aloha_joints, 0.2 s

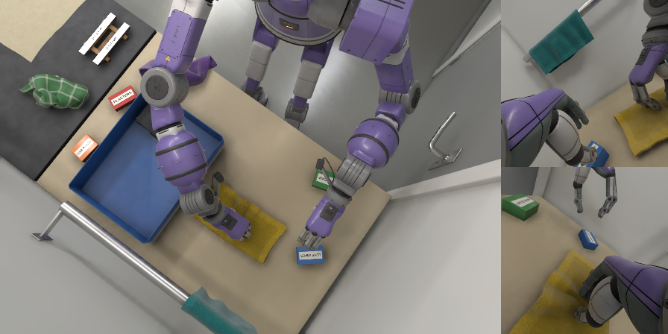R joints 84 10 -84 51 97 -45 -47, 567 56 25, 1 2 -100, 26 97 2, 21, tips 15 30 124, 21 65 125, 5 66 125, -13 61 122. L joints 21 30 -3 117 25 -53 9, 521 243 117, 40 -6 -91, -90 14 -41, 40, tips 15 -19 124, 21 -74 125, 4 -75 125, -13 -75 121. Torso joints 482. Base. Camera 576 99 1302, -14 -5 -99, -36 93 0
[0.370, 0.522, -0.046, 2.038, 0.429, -0.922, 0.152, 0.42, 0.015, -0.019, 0.124, 0.021, -0.074, 0.125, 0.004, -0.075, 0.125, -0.013, -0.075, 0.121, 1.464, 0.175, -1.461, 0.888, 1.694, -0.792, -0.827, 0.22, 0.015, 0.030, 0.124, 0.021, 0.065, 0.125, 0.005, 0.066, 0.125, -0.013, 0.061, 0.122, 0.482, 0.000, 0.000, 0.000]

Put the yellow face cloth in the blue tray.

[0.370, 0.522, -0.046, 2.037, 0.429, -0.922, 0.152, 0.42, 0.015, -0.019, 0.124, 0.021, -0.075, 0.126, 0.004, -0.075, 0.126, -0.013, -0.075, 0.121, 1.464, 0.175, -1.461, 0.888, 1.694, -0.792, -0.827, 0.34, 0.015, 0.021, 0.124, 0.022, 0.073, 0.125, 0.004, 0.074, 0.125, -0.013, 0.070, 0.122, 0.482, 0.000, 0.000, 0.000]
